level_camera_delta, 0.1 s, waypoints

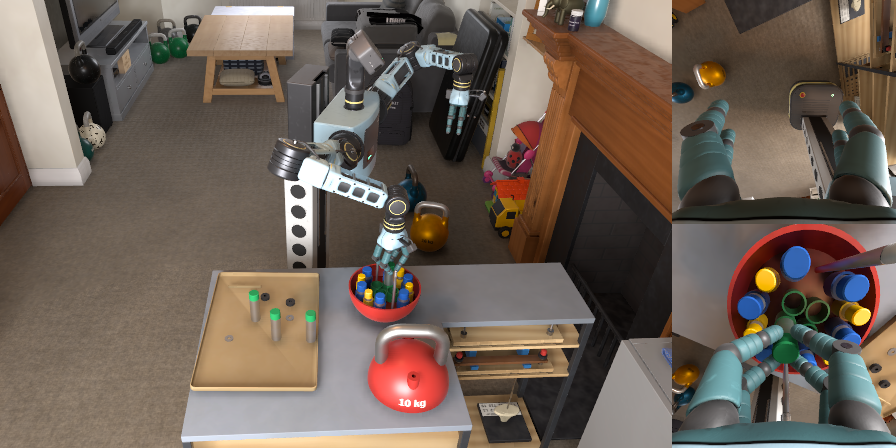R 175 1016 1297, 0 100 0, -82 0 -57, 7, tips 18 -8 129, 19 14 130, -19 13 130, -19 -11 130. L 453 851 1934, 0 100 0, -30 0 -96, 112, tips 19 66 131, 19 -66 131, -19 -66 131, -19 66 131. Base. Camera 1158, 1 56 83, 100 -2 0

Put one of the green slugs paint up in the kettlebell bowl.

R500490500500500500499t500501499i500501500m500499500r500500500 L500500500500500500500 B500500500
